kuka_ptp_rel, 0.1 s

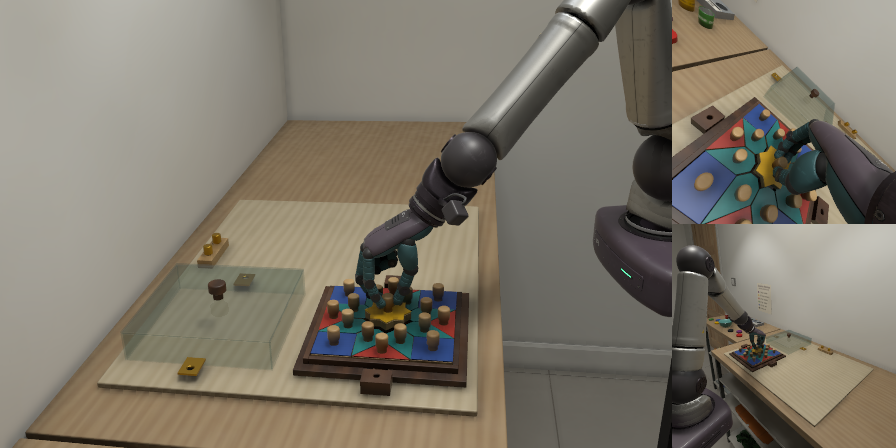R joints -23 24 -1 108 -49 21 71, 550 150 76, 0 1 -100, 99 -12 0, 10, tips 15 35 124, 24 59 125, 7 60 125, -10 43 56, -22 42 51. Torso joints 644. Base. Camera 684 1126 626, -6 -92 -40, -100 8 -4

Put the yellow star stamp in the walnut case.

PTP_REL {A1 -0.61, A2 0.39, A3 -0.71, A4 0.18, A5 -0.69, A6 -0.49, A7 1.11}
GRIP(0.0)
